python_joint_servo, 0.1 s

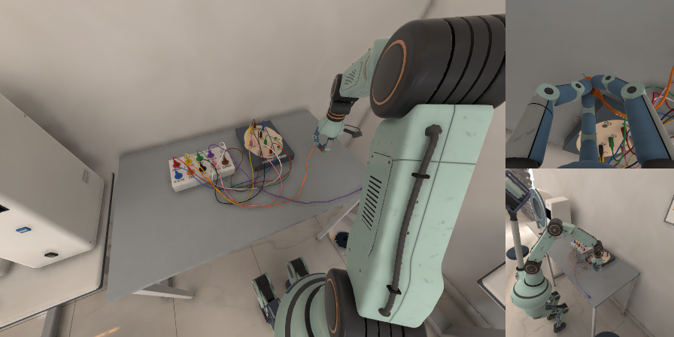R joints 32 21 96 4 53 -125, 411 -276 116, 0 -4 -100, -1 100 -4, 3, tips 0 -5 144, 11 4 146, -11 4 146. Torso joints 208. Base. Head -22 52. Camera 46 182 629, 57 -23 -79, -37 -93 0
arm.servo_j([0.566, 0.366, 1.675, 0.075, 0.931, -2.179])
arm.gripper.move(0.003)
arm.move_thumb(0.000, -0.005, 0.144)
arm.move_index(0.011, 0.004, 0.146)
arm.move_middle(-0.011, 0.004, 0.146)
torso.move(0.208)
base.move(0.000, 0.000, 0.000)
head.move(-0.382, 0.908)

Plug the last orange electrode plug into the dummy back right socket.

arm.servo_j([0.569, 0.447, 1.532, 0.230, 1.092, -2.256])
arm.gripper.move(0.001)
arm.move_thumb(0.000, -0.001, 0.142)
arm.move_index(-0.013, -0.001, 0.132)
arm.move_middle(0.013, -0.002, 0.132)
